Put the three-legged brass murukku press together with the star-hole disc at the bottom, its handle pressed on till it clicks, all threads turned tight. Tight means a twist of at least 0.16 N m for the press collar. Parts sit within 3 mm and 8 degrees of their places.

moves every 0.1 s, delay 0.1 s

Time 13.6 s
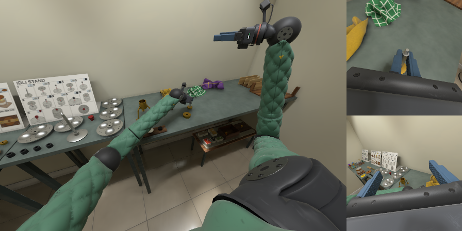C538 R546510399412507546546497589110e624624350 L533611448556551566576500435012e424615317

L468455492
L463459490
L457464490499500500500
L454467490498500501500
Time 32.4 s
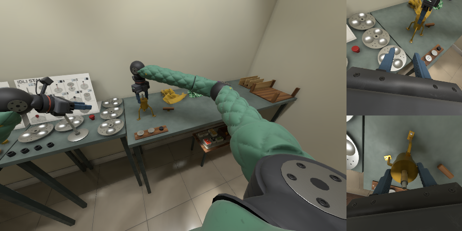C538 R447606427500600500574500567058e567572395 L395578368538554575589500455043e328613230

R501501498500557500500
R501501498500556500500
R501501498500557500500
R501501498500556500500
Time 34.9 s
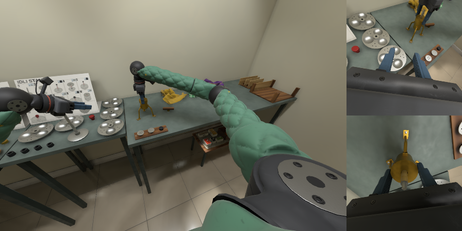C538 R447606427501600500515500401068e566577394 L395578368538554575589500455043e328613230

R501499498500495500500
R501500498500476500500
R500501499500456500500
R500501499500446500500
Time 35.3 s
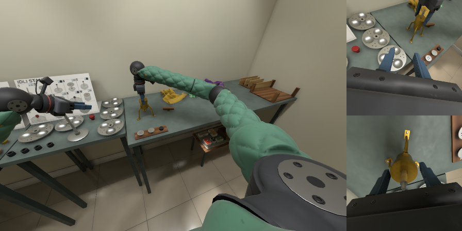C538 R447606427501600500538500407068e566576394 L395578368538554575589500455043e328613230

R500499499500445500500
R501498499500446500500
R501498499500445500500
R501498499500445500500
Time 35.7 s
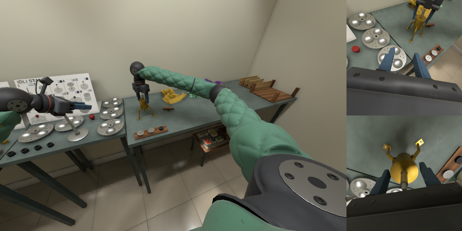C538 R447607427501600500593500463068e567574394 L395578368538554575589500455043e328613230

R500498499500444500500
R500499499500444500500
R500499498500446500500
R500498498500445500500
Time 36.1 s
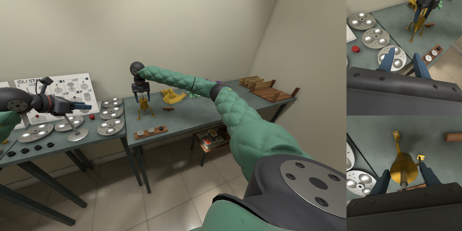C538 R447607427500600500590499543068e567573395 L395578368538554575589500455043e328613230

R500498499500445500500
R500498499500446500500
R500498499500446500500
R501498499500445500500
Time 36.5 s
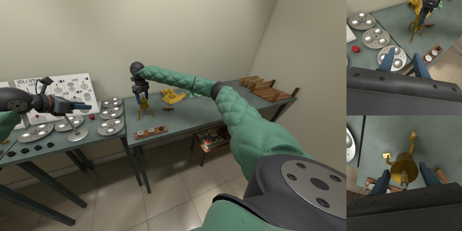C538 R446607427500600501531499595068e567571395 L395578368538554575589500455043e328613230

R501498499500445500500e495496501
R500499499500444500500
R500498499500446500500
R500498499500445500500
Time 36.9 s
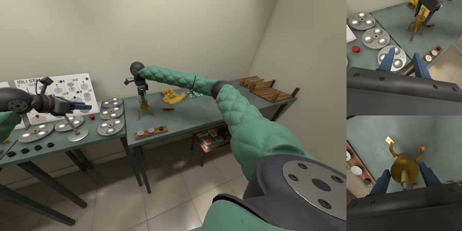C538 R446607427500600501451500587068e568569395 L395578368538554575589500455043e328613230

R500498499500446500500
R501499499500445499500
R501498499500451499500
R500498498500470500500
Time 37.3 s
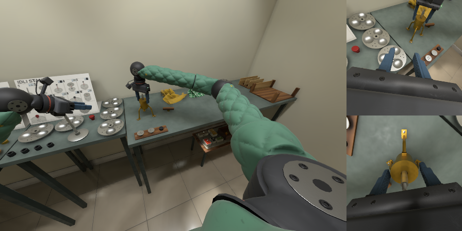C538 R447607427500600501403500525068e568568395 L395578368538554575589500455043e328613230

hold
R501499499
R501499499500500500482
hold
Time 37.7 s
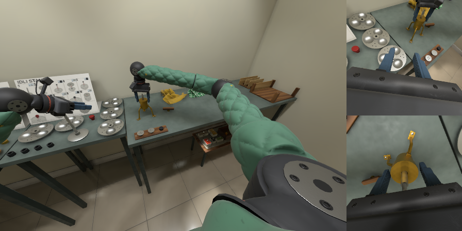C538 R447607427500600501400500508068e568568395 L395578368538554575589500455043e328613230

R500498499
hold
hold
hold
R501498499500506500500
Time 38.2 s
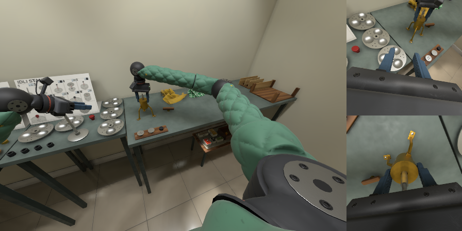C538 R447607427500600500400500507058e568568395 L395578368538554575589500455043e328613230

R501498499500525500490
R501498499500545500500
R501498499500554500500
R501498499500555500500e492502501
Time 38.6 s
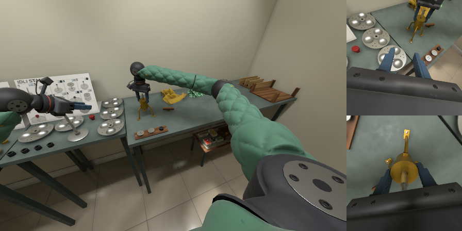C538 R447607427500600500419500559058e568569395 L395578368538554575589500455043e329613230

R501498499500555500500
R501498499500556500500
R501498499500556500500
R501498499500555500500
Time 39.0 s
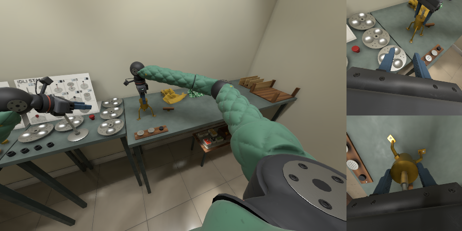C538 R447607427500600500478500597058e568570395 L395578368538554575589500455043e328613230

R501498498500555500500
R501498498500556500500
R501498498500554500500
R501498498500556500500
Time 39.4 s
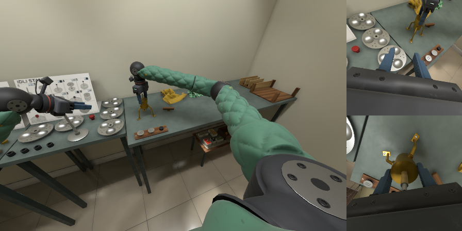C538 R446607427500600500555500583058e567572394 L395578368538554575589500455043e328613230

R501498498500555500500
R501498498500555500500
R501498498500556500500
R501499498500556500500e494505500
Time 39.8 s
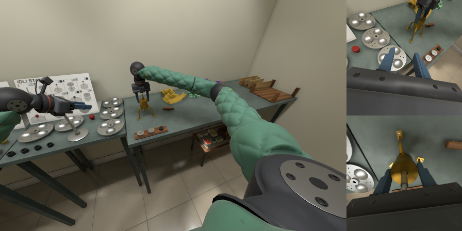C538 R447607427500600500599500517058e567574394 L395578368538554575589500455043e328613230

R501499498500555500500
R501499498500555500500
R501499498501556500500
R500499498501555500500
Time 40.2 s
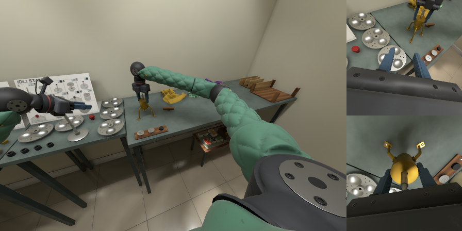C538 R447607427500600500580500440058e567575394 L395578368538554575589500455043e328613230

R500499498500555500500
R500499498500550501500
R500499498500530501500
hold
